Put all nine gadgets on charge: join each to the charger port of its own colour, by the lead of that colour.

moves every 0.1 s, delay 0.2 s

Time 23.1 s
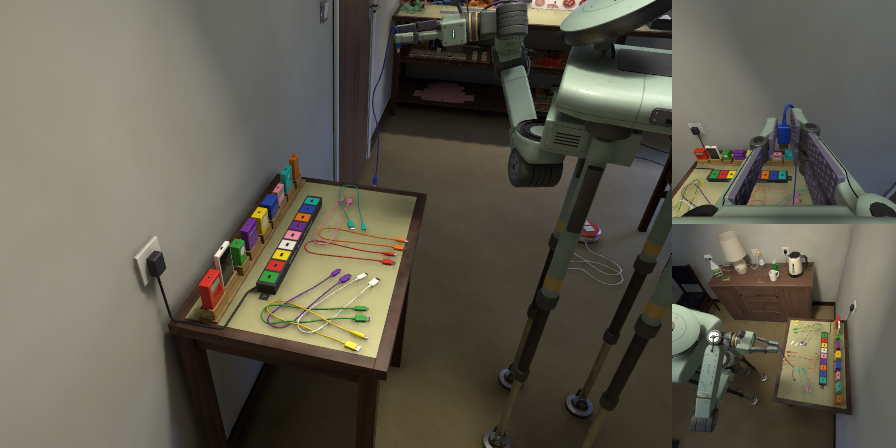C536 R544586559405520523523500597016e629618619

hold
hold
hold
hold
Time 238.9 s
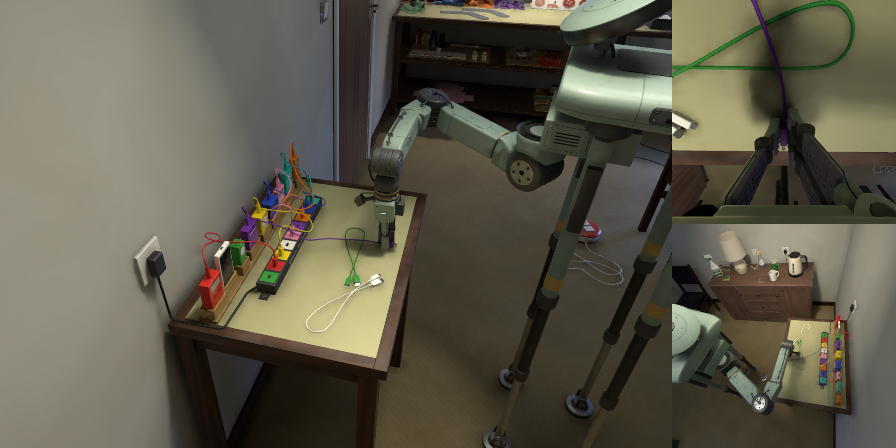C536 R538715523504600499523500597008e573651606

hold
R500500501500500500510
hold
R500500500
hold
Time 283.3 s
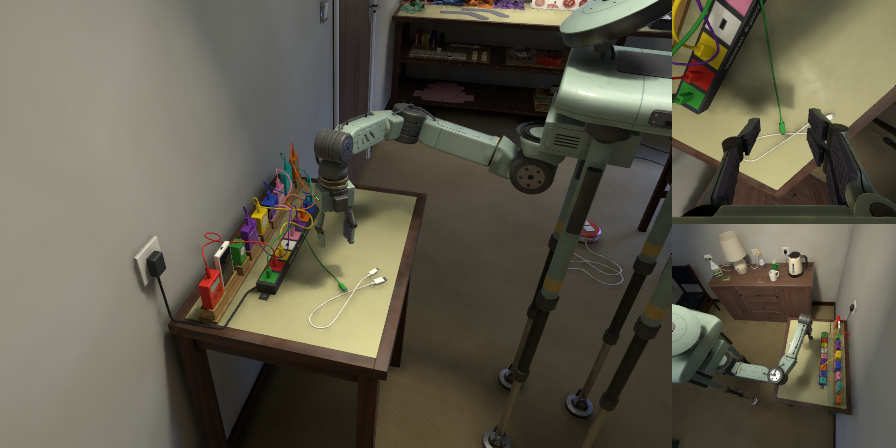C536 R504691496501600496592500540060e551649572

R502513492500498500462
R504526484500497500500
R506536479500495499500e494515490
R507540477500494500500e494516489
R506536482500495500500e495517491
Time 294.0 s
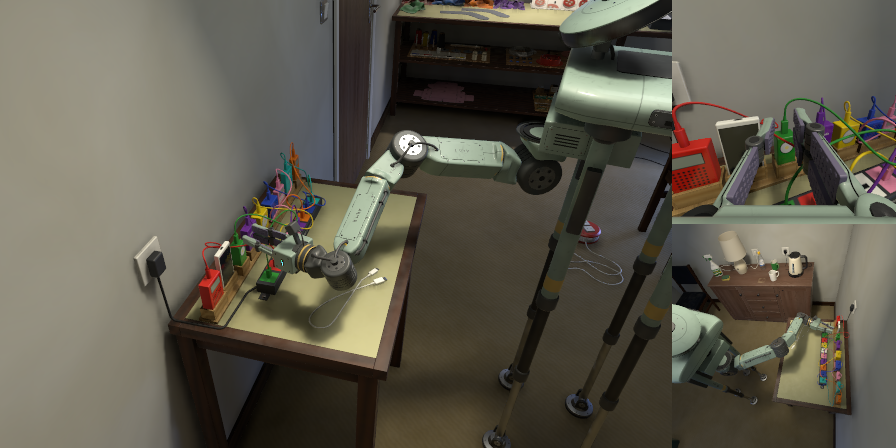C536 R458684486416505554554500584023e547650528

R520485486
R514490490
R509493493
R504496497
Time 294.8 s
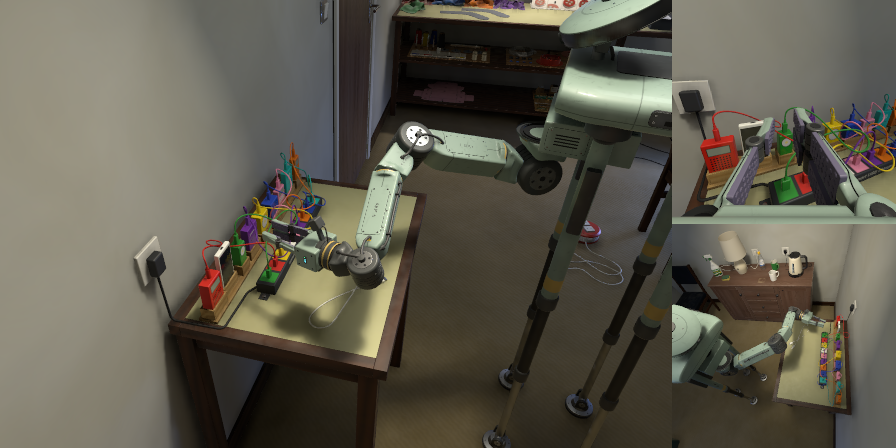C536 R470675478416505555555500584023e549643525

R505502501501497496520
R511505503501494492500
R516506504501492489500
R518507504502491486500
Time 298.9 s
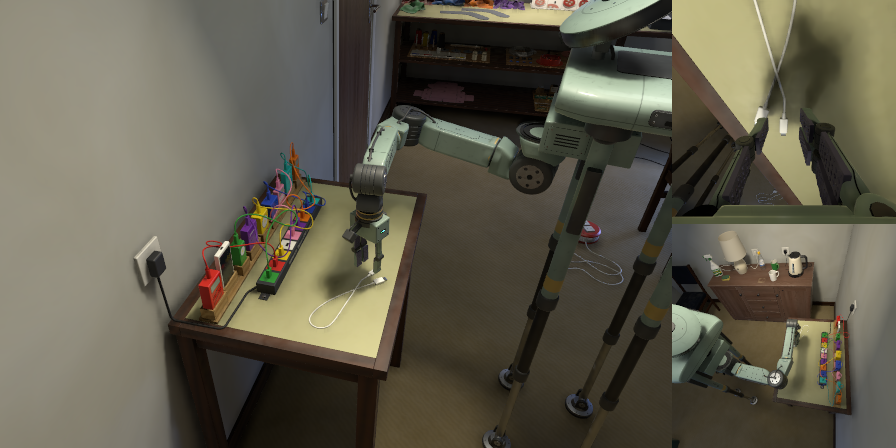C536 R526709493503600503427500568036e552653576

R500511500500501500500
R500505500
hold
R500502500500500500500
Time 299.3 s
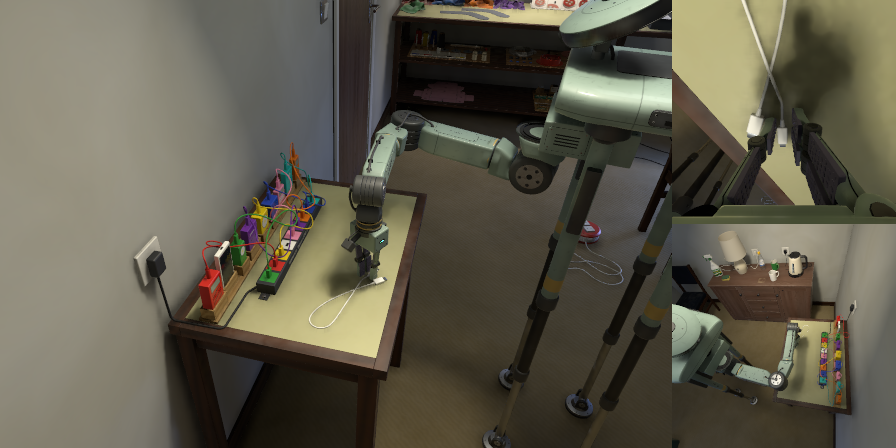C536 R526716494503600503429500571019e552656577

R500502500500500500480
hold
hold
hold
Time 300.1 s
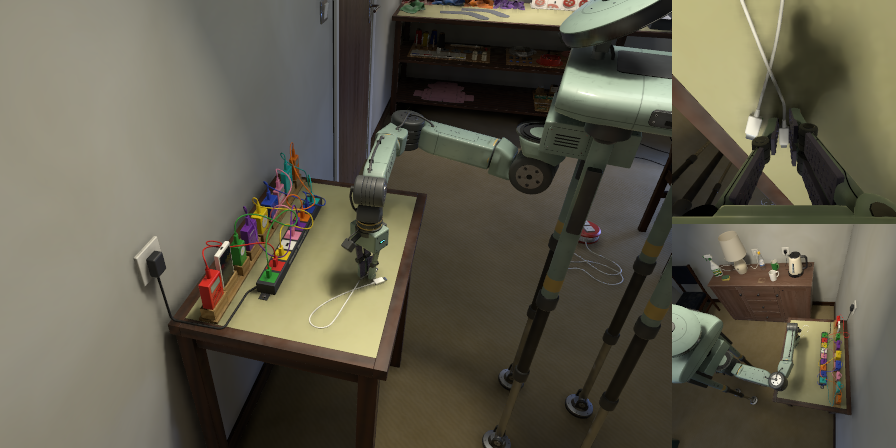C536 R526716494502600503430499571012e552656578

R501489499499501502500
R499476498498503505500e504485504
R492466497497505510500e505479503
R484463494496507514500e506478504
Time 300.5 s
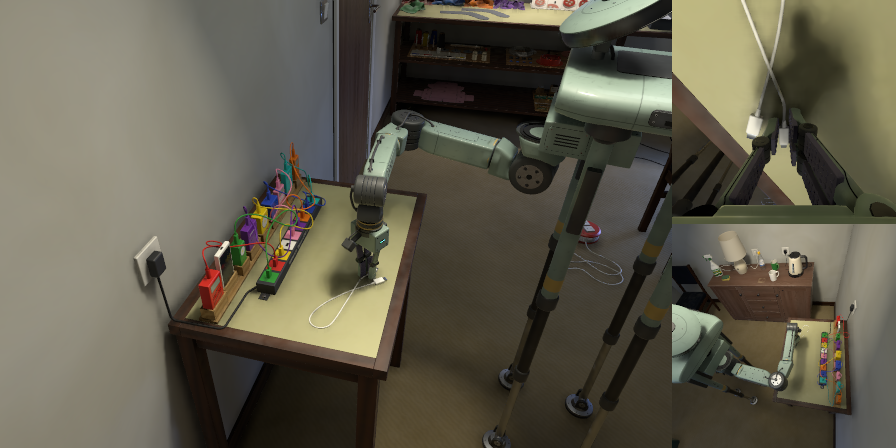C536 R526714494501600503430499571012e553656578

R478468492496508515500e504481500
R473472491496508516500e503483498
R470474489496508517500
R471477489496508517500
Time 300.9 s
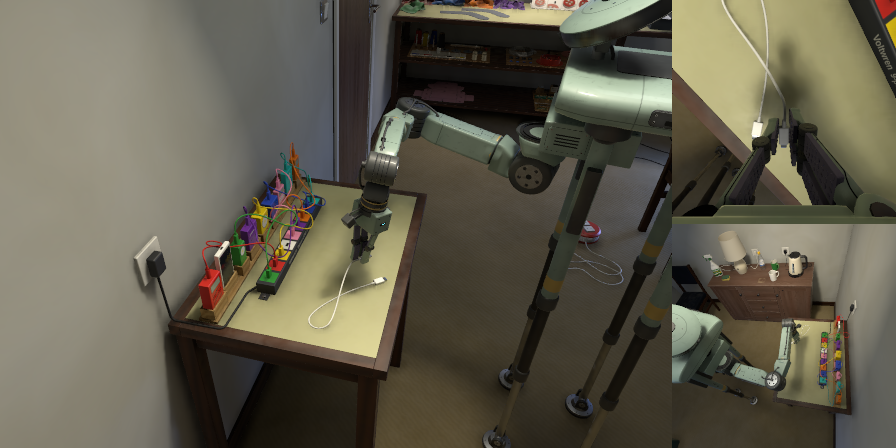C536 R520699492483599498438491578012e555647579

R472478490495508517500
R473478490495508517500
R474479490496508517500
R473479491496508517500
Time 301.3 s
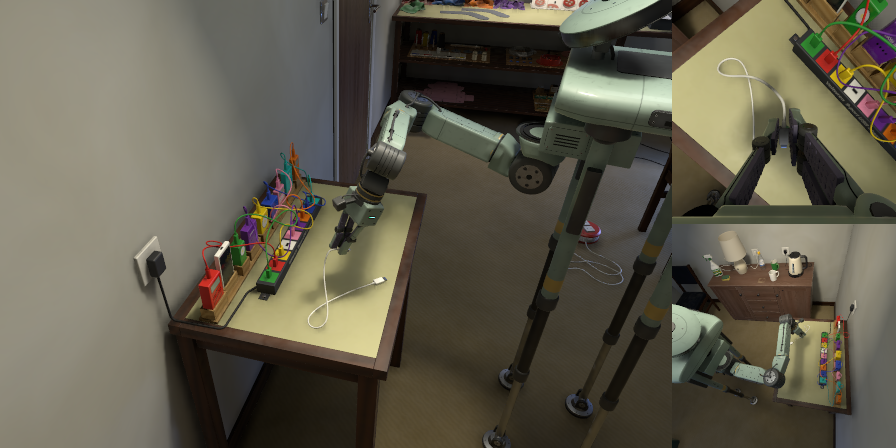C536 R507689487458591495452483586012e555641577

R473479491495508517500e500489490
R473478491495508517500
R474478491496508517500e496497487
R474479491496508516500e491510486
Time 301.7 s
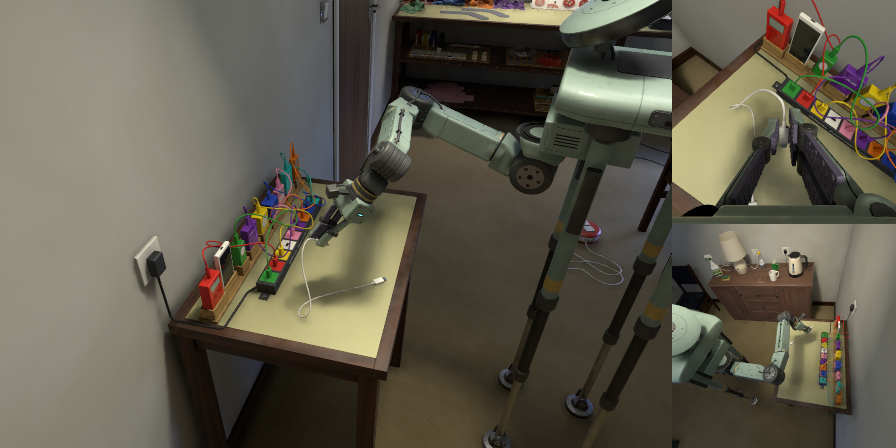C536 R495679482437577496468479593012e555637573

R474479491495508517500e491510484
R474479491495509517500
R473479491496508517500
R471480492496508517500
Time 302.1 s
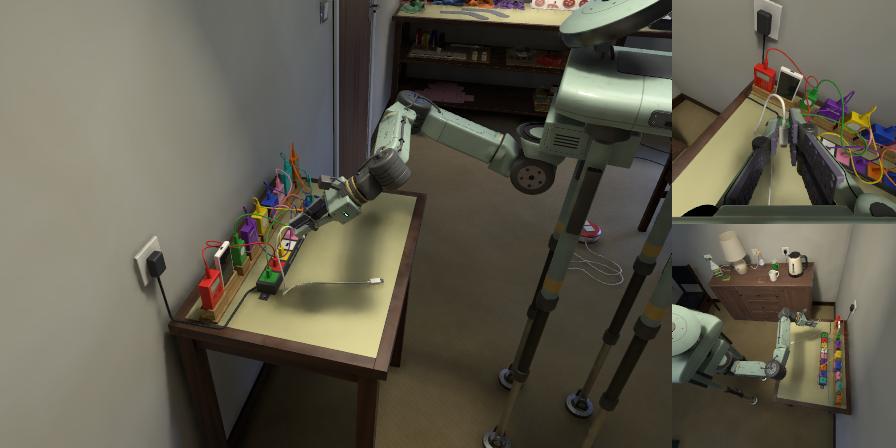C536 R483670478419559500485480597012e552638566

R468485493496508517500
R465491495496508517500
R464500499496508517500
R463508502496508517500
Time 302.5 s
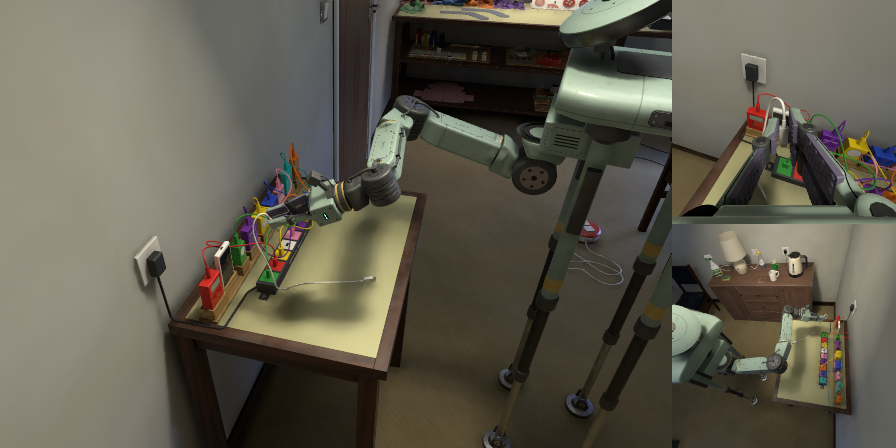C536 R470661474408537508502486599012e550639557

R464517505496508516500
R467522507496508515500
R472523507497505512500e495522484
R476522507498503508500
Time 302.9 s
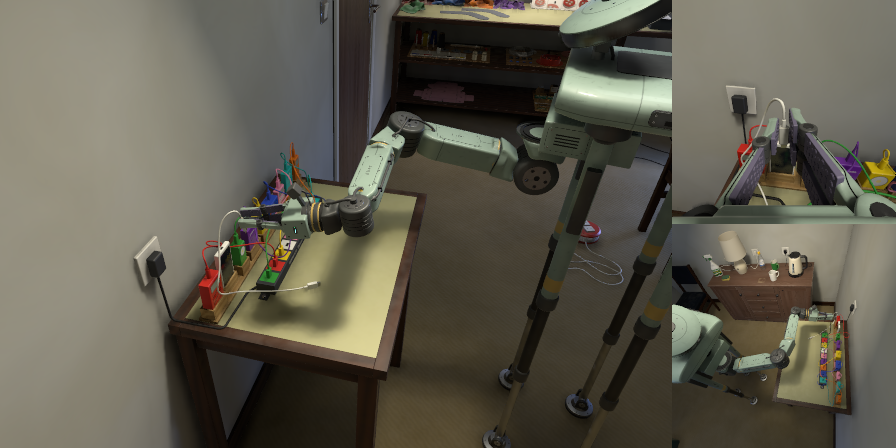C536 R454664474403515518517495598012e546647547

R482516506
R488512504
R492508503500500500500
R495506502
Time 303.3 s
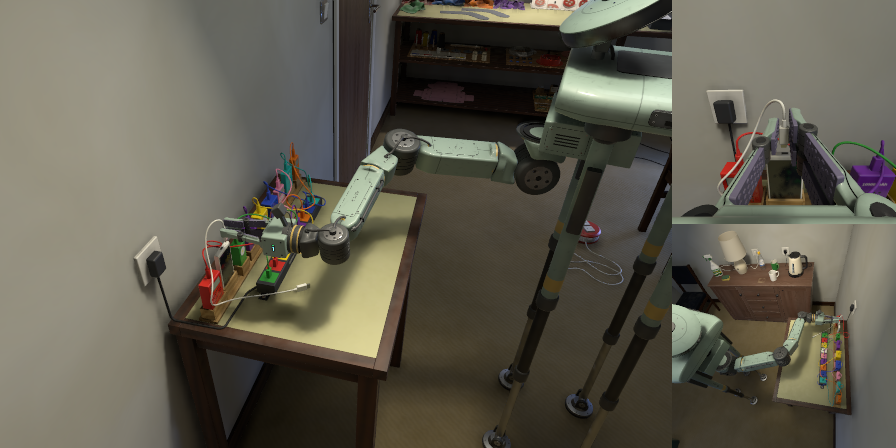C536 R444672477403503523523501597012e545655541

hold
R499501500
R499501500
hold
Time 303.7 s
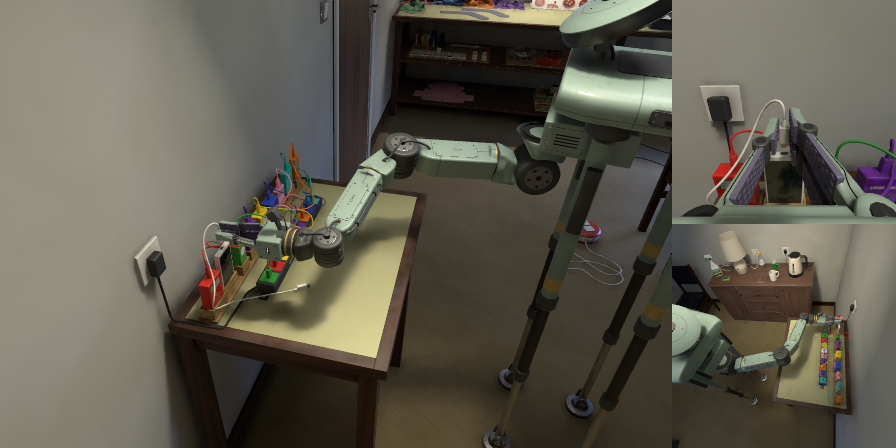C536 R441675478403503523523501597012e545657540

hold
hold
R500503500
R500506500
R500507500
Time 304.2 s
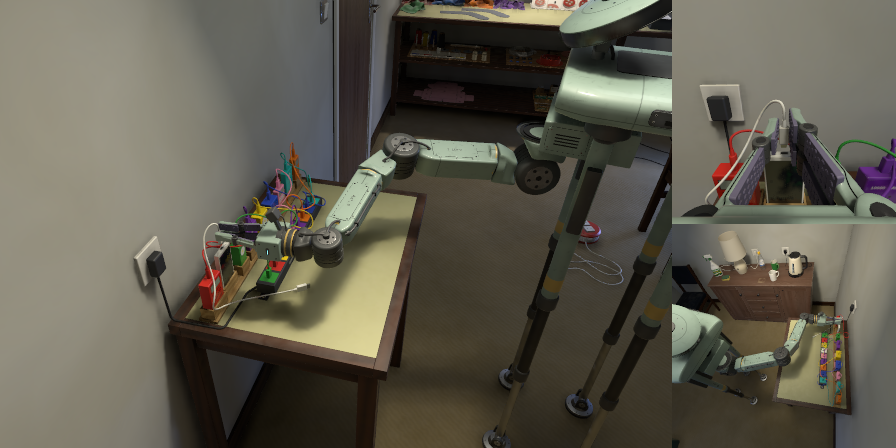C536 R441675478403503523523501597012e545657540

R500506500
R500505500500500499500
R500506500
R500508500
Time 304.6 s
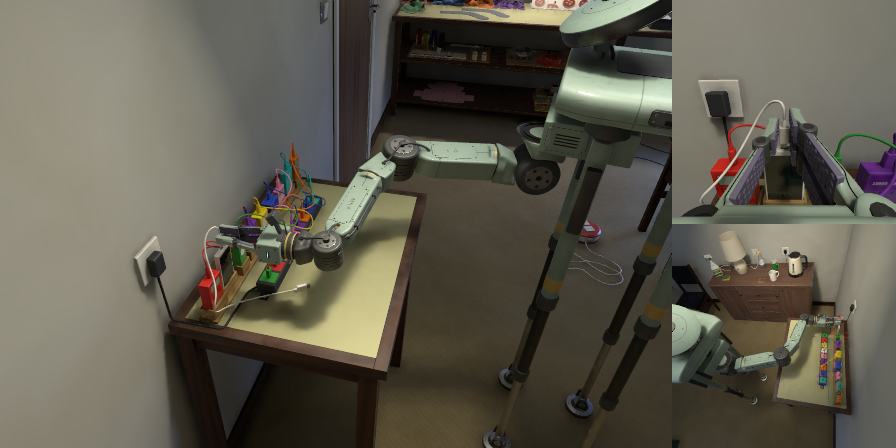C536 R441678478403503523523501597012e545659540

R500510500
hold
hold
hold
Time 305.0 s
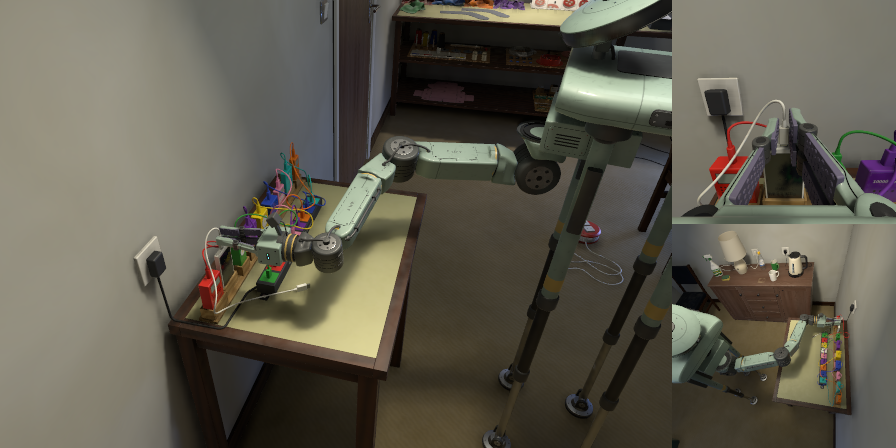C536 R441679478403502523523501597012e545660540

hold
R500507500
R500509500
R500511500
R499513500
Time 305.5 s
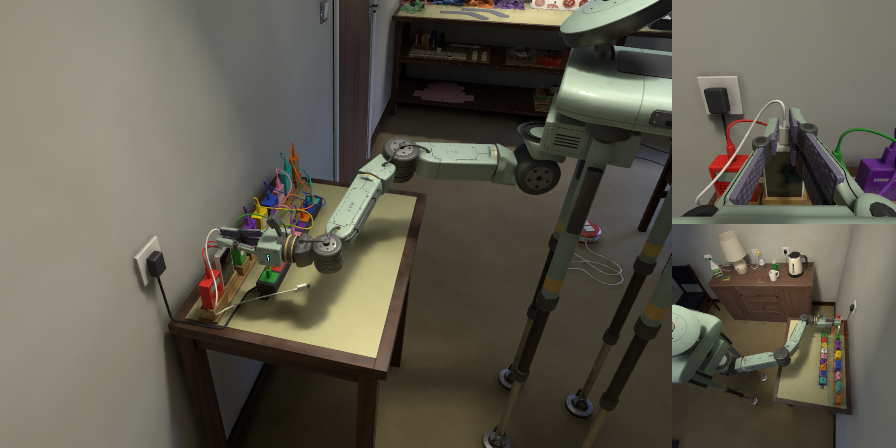C536 R441679478403502523523501597012e544660540

hold
hold
hold
R500509500
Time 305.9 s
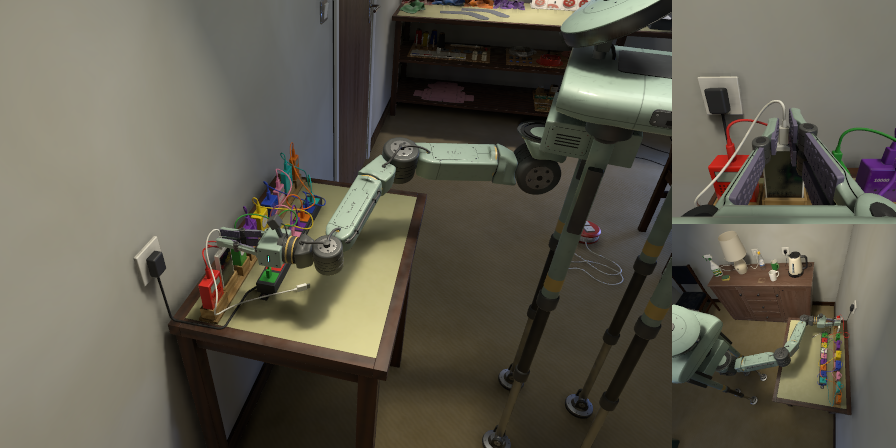C536 R441679478403501523523501597012e544661540

R500504500
R500499500
R500496500
R500495500
hold
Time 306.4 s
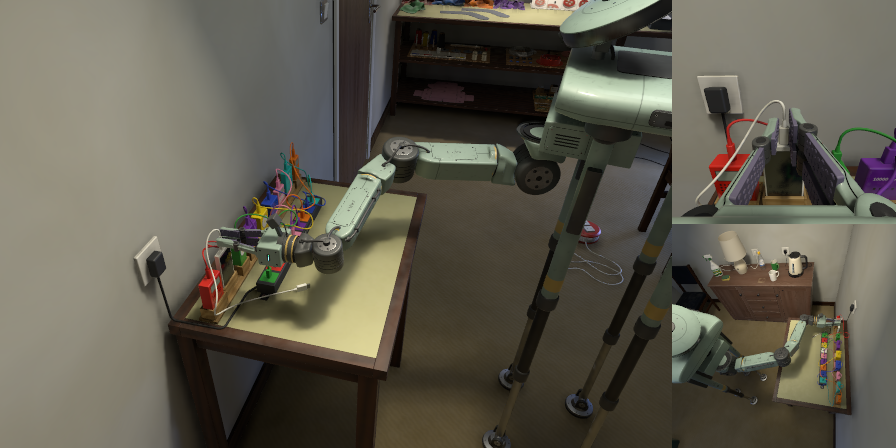C536 R441679478403503523523501597012e545660540

hold
hold
R500502500
R500504500500500500510
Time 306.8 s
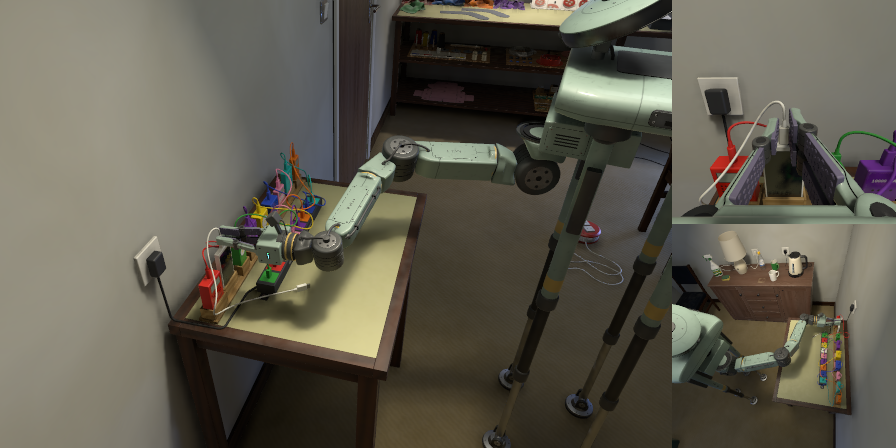C536 R441678478403504523523501597012e545659540

R500503500500500500509
R500501500
hold
R502500500
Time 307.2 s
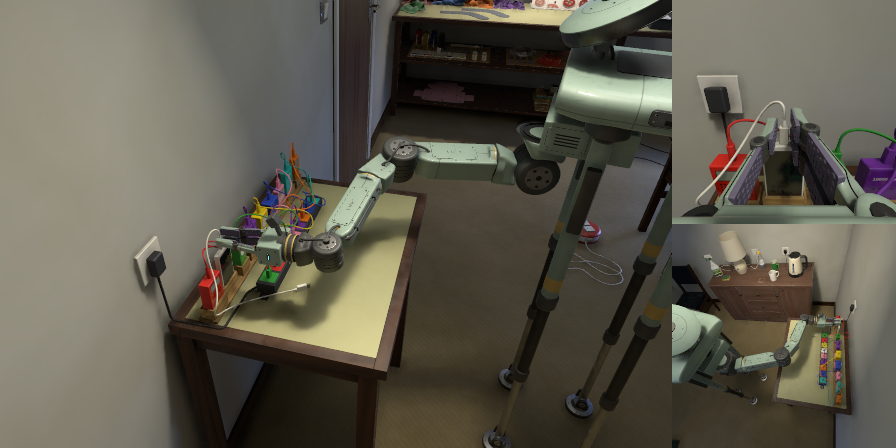C536 R441679478403504523523501597019e545660540

R512497497e500493501
R523493494500500500523
R530489492500499497500
R531487492500498492500
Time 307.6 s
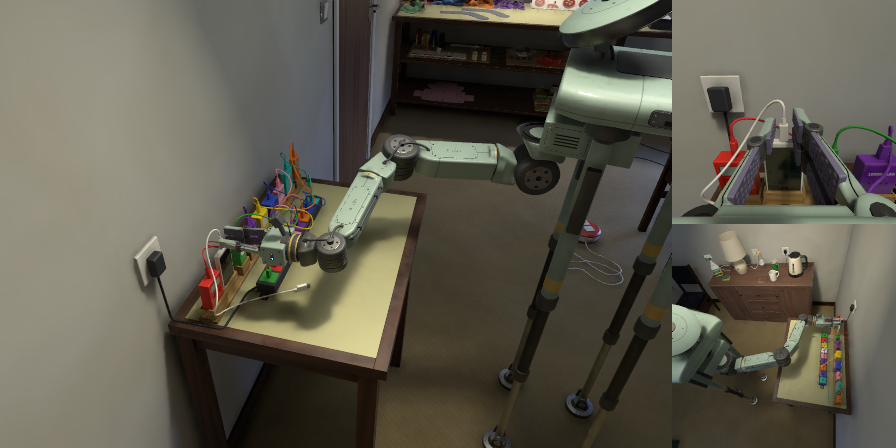C536 R445678477403504523523501597021e545659541

R526488493501496488500
R521489494502495484500
R517491495502495482500
R516491496501495482500
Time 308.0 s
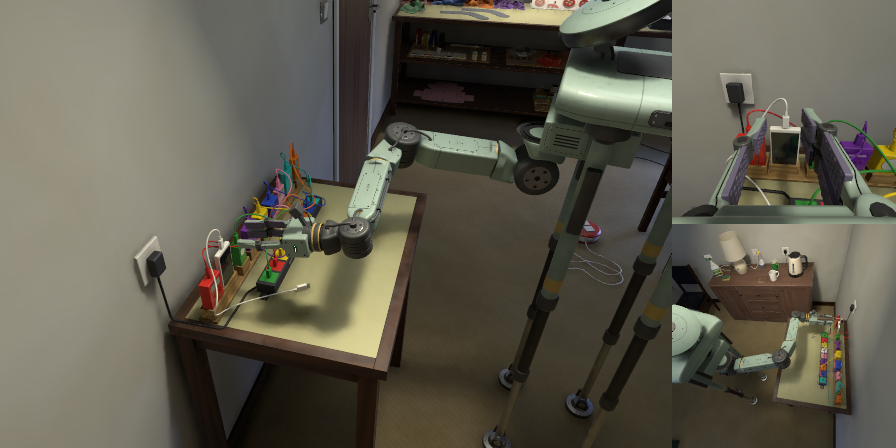C536 R457673474403517518518497598044e545652546

R516493496501494482500
R516494496501494482500
R515499497501494483500
R515504498502494483500e502492503
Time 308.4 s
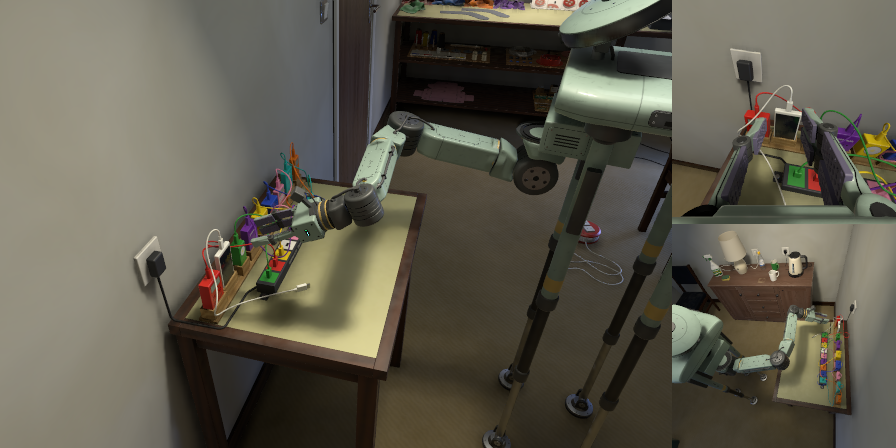C536 R465670472410543511508490599044e547646551

R513509500502494482500
R509513502501495482500
R505517503501495482500
R503517503501494483500
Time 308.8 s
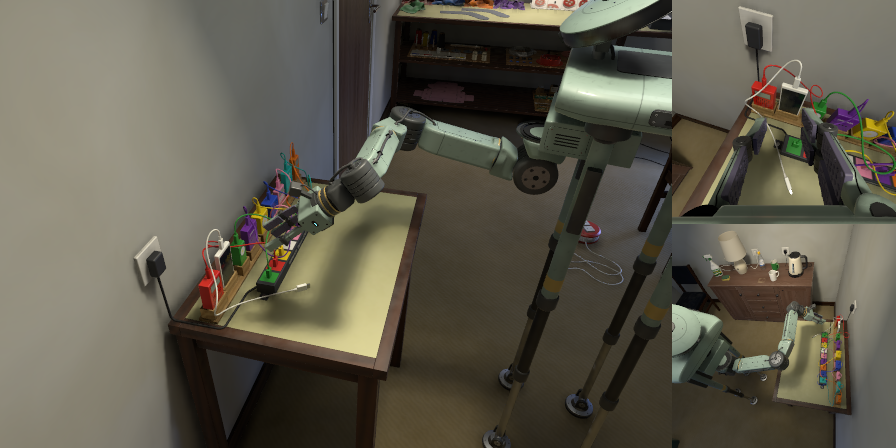C536 R471672471424565505496487599044e548643552

R503517503502494482500
R503517503502494482500
R503518503501494482500
R503518503501494483500
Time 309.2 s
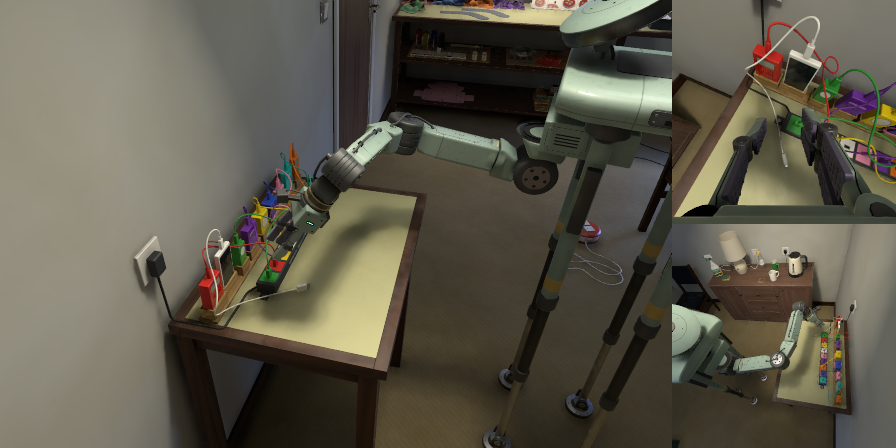C536 R473680473444583501483487598044e547646551

R503518503502494483500
R503518503502495483500
R503519504502495482500
R504519504501494482500
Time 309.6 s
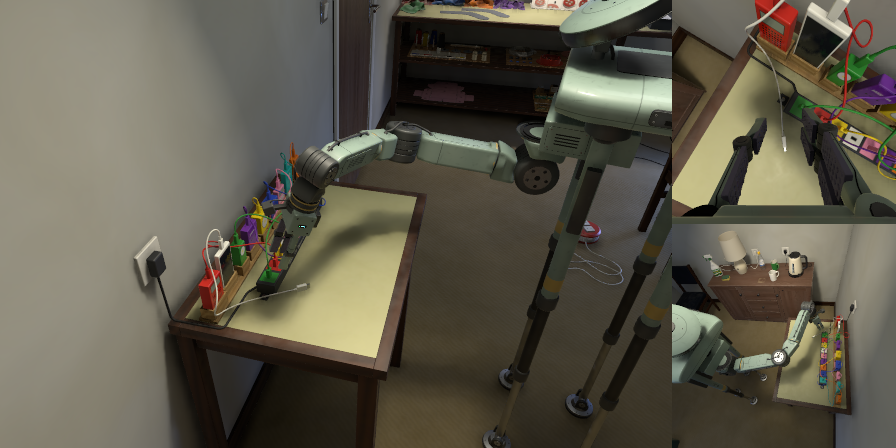C536 R474688474468595500471490595044e546650546

R505519503501494483500
R505519503502495485500
R505518503502497489500
R505518503501498493500
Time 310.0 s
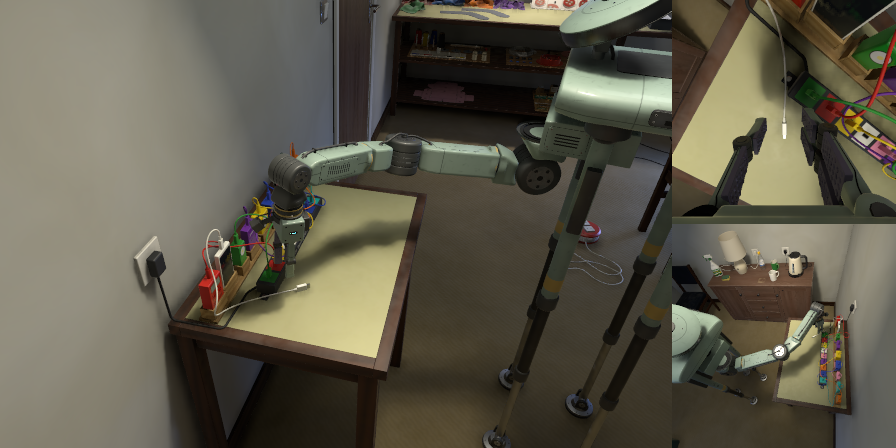C536 R476696476495600500462498592044e545653535

R504515503
R503511502
R502506501500500500500
hold
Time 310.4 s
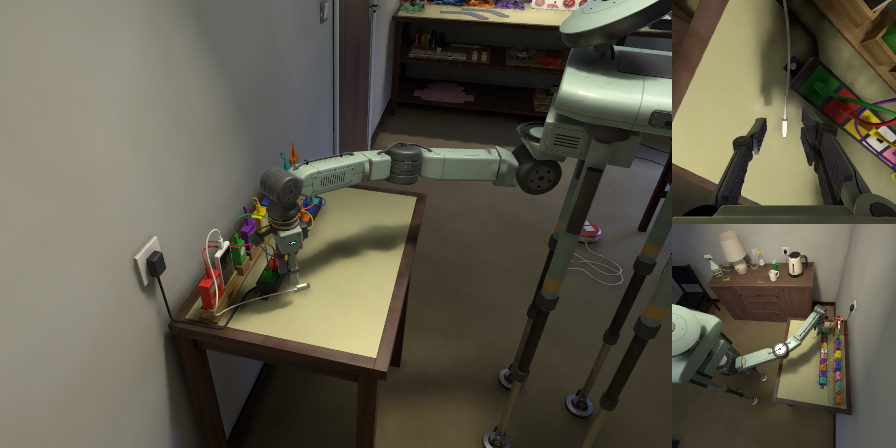C536 R478703477504600502459500591044e545657531

hold
hold
R503510502500501500474e498502507
R505520504500502500500
R504523504500502500500
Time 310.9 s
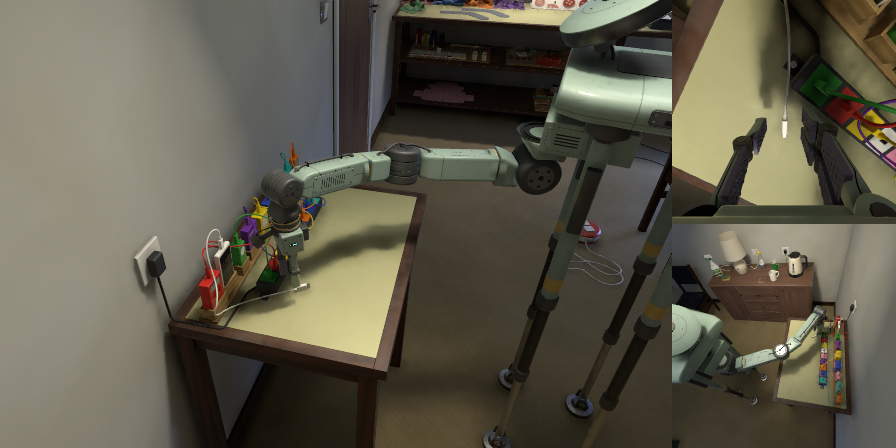C536 R478704477504600502459500591044e545658532

R502520501
R501516500500501500500
R500511500
R500505501
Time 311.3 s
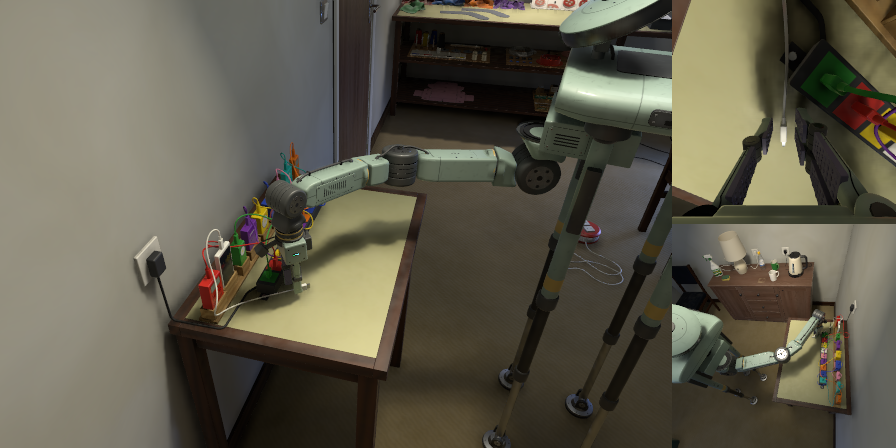C536 R480713478504600502461500592024e544663537

hold
hold
R500501500500500500482
hold
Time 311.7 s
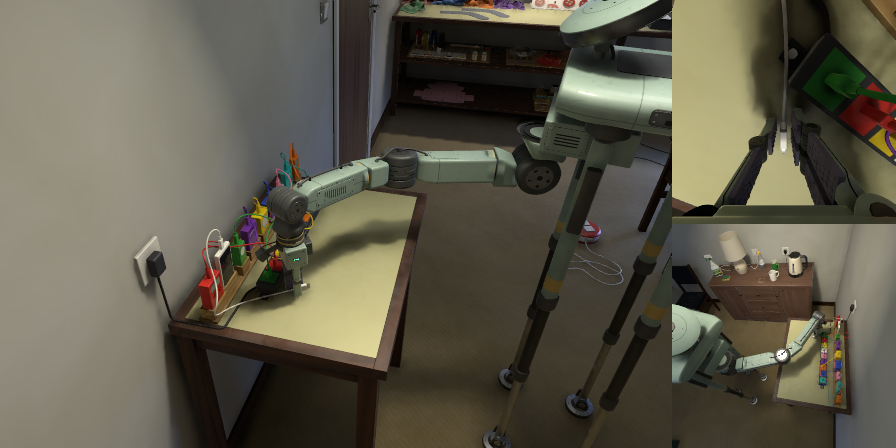C536 R480716478503600502462500592018e544664537

hold
hold
hold
hold
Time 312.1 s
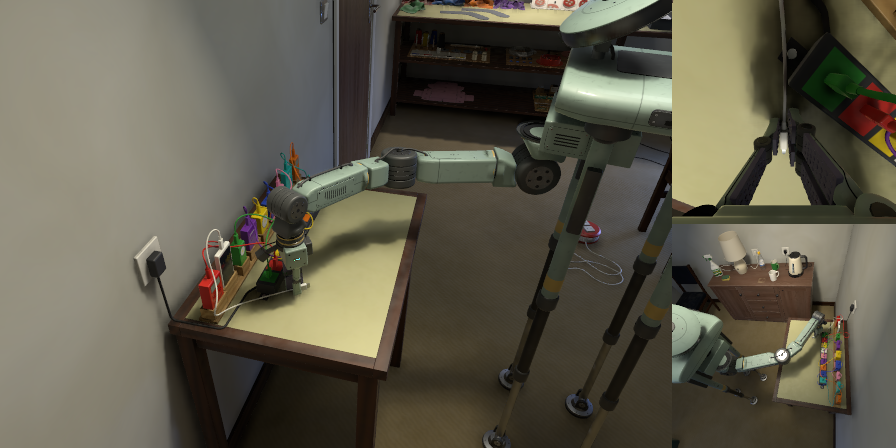C536 R480716479503600502462500592008e544664537

hold
hold
R501489500500501499500
R504478499500503499500
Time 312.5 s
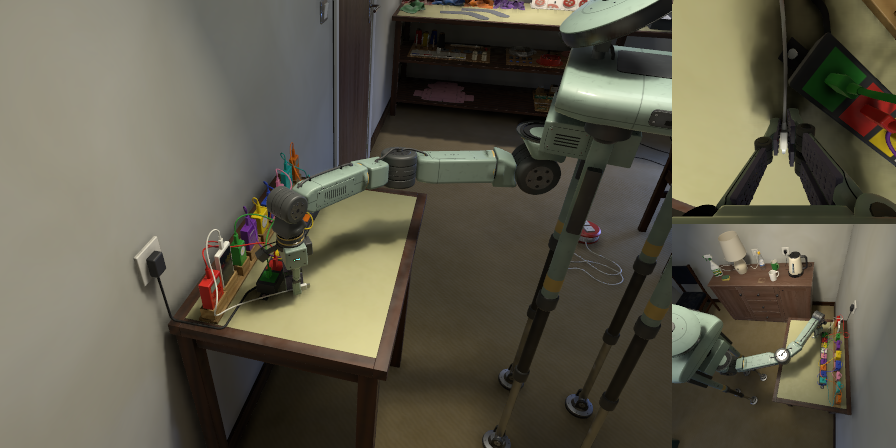C536 R480716478503600502462500592008e544664537

R516478497500506500500
R530484496500508500500e500494524
R538492496500510500500e501499529
R541497495500511499500e502503526
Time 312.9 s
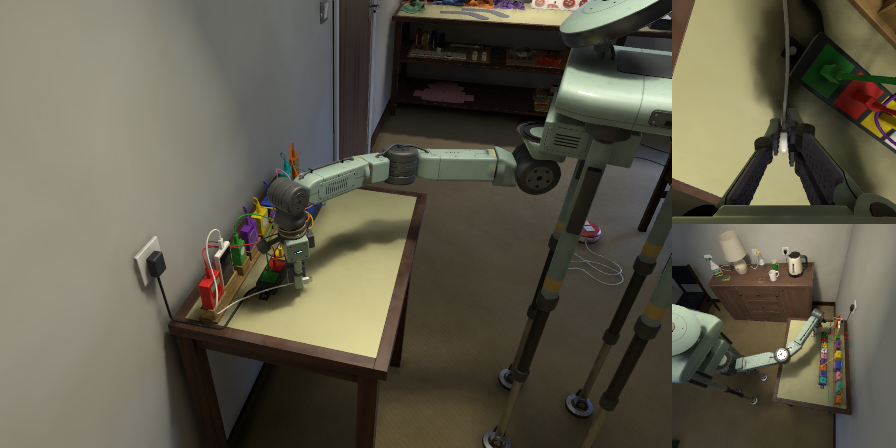C536 R483709478504600502466500594008e544662539

R542501494499511498500e502505522
R542500494499511499500
R541500494500511499500e503497517
R542499494500511498500e503490514
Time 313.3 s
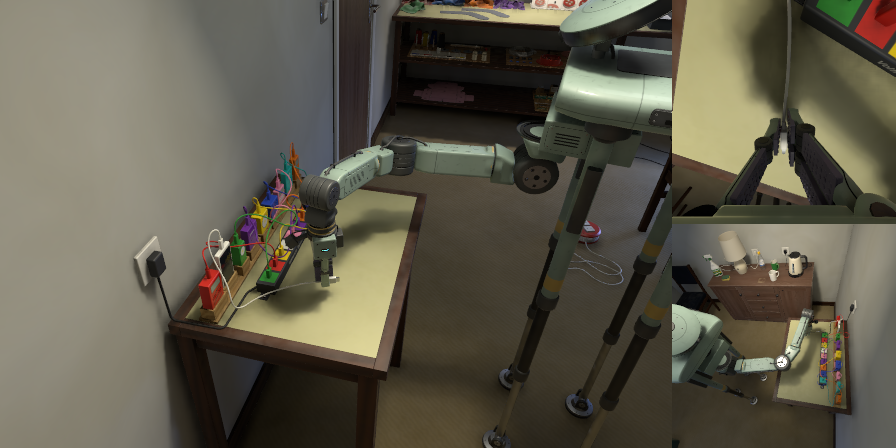C536 R500707476503600501481500598008e545662551

R542501494500511498500e502494510
R538505495500510499500e502502510
R526513496500508499500
R512520498500505499500
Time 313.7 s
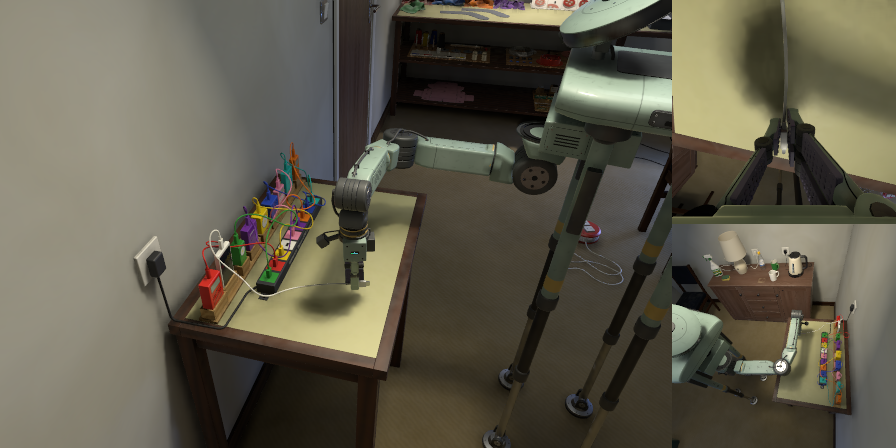C536 R518707474504600500497500600008e546660557

R504519499500503499500
R501513500
R500506500
hold
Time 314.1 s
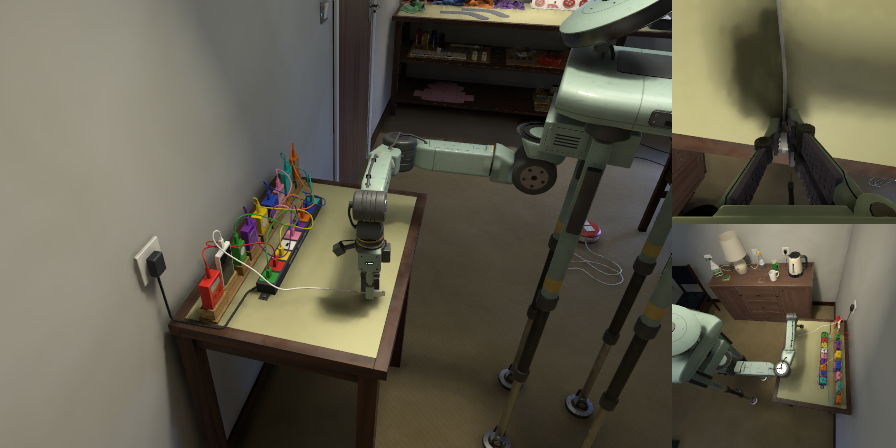C536 R526714473504600500506500600008e546664559

hold
hold
R500500500500500500510
hold
hold
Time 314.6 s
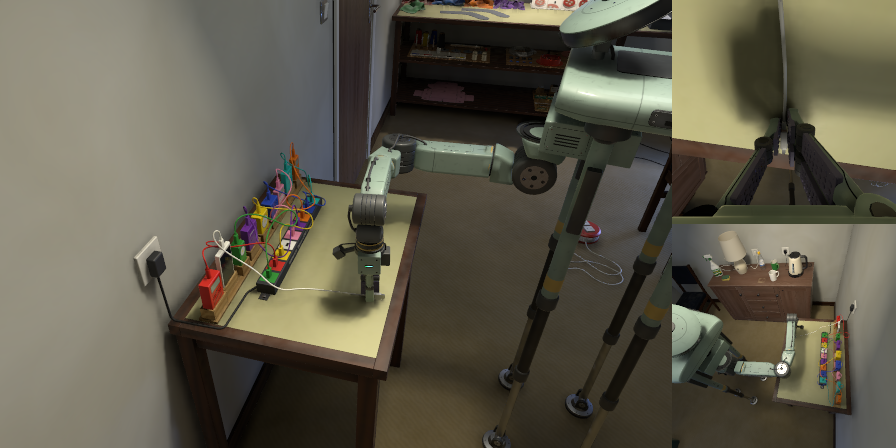C536 R526715473504600500506500600008e546665559

hold
hold
hold
R500496500500500500526
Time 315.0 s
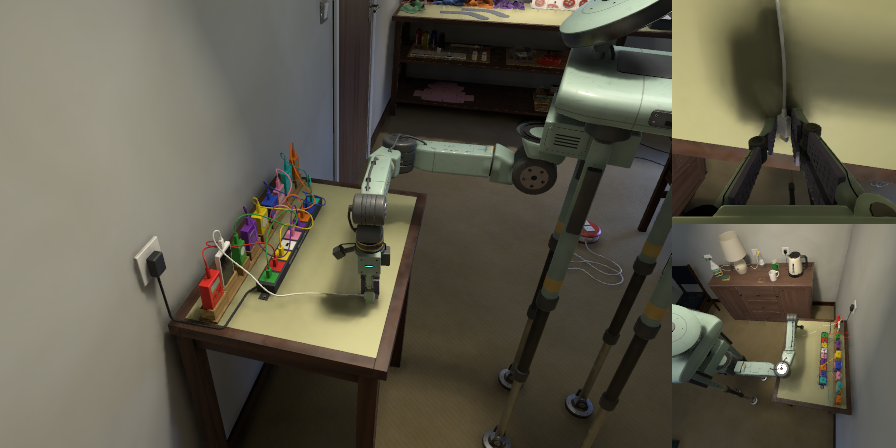C536 R526715473504600500506500600018e546665559

R500487500
R500480500
R498480500e500487498
R496483500e500486497
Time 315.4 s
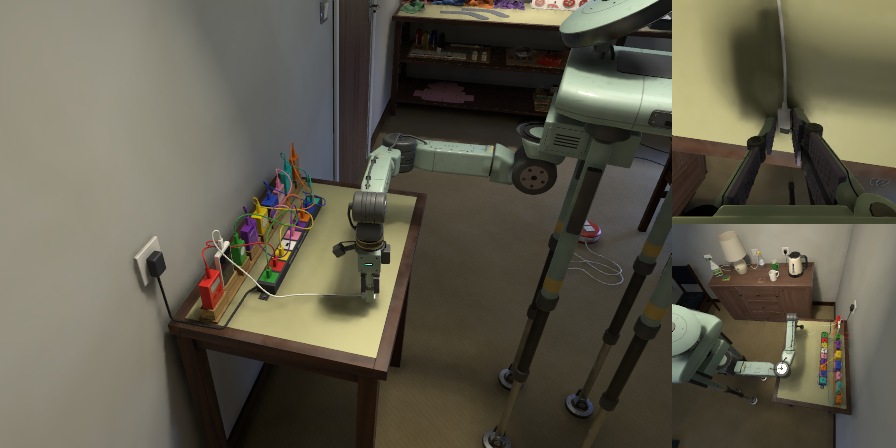C536 R526713473504600500506500600024e546664559

R495487500e500493498
R496492500e500498499
Re500497499
hold
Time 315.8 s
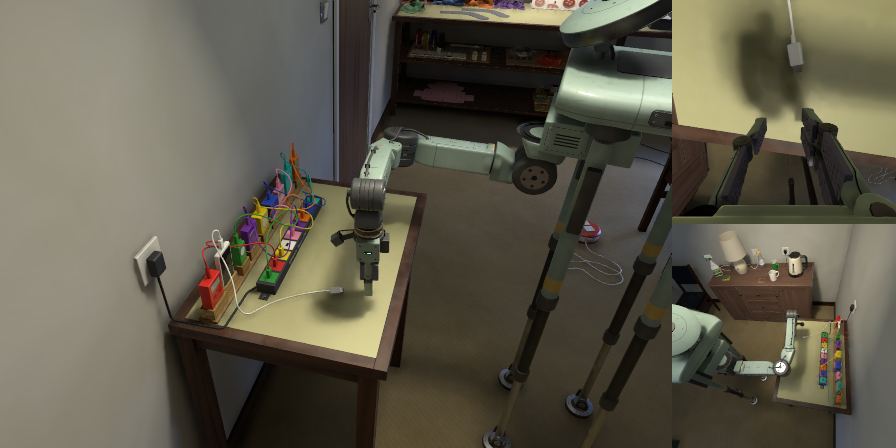C536 R524705473504600500506500600044e546660558

R500500501
hold
R495499501500499500500
R483496503500497500500
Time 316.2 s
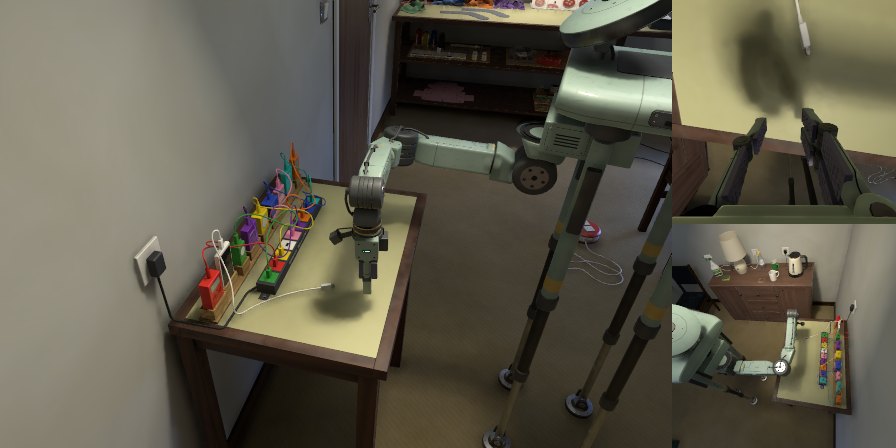C536 R524704473504600500506500600044e546659558

R470492505500495500500
R458489507500492500500
R452488508500491501500e498491484
R450488509500491501500e498488480
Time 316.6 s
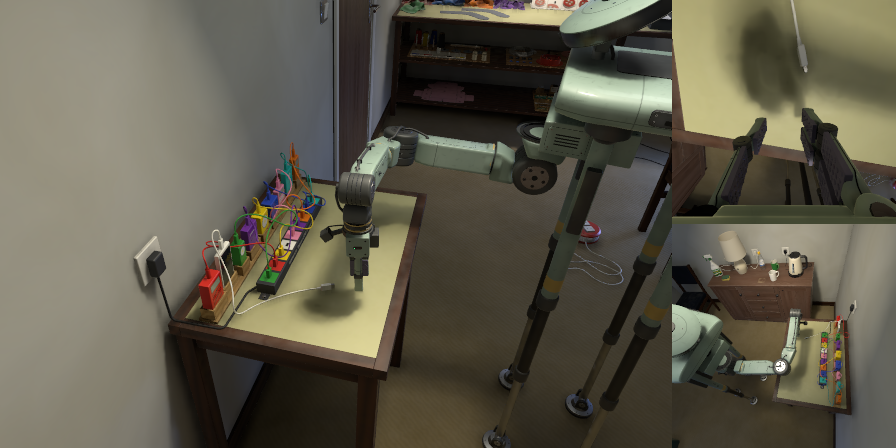C536 R517703474505600500502500600044e546658557

R456493509500491501500e499492482
R470507507500494501500
R482515505500497501500
R493515503
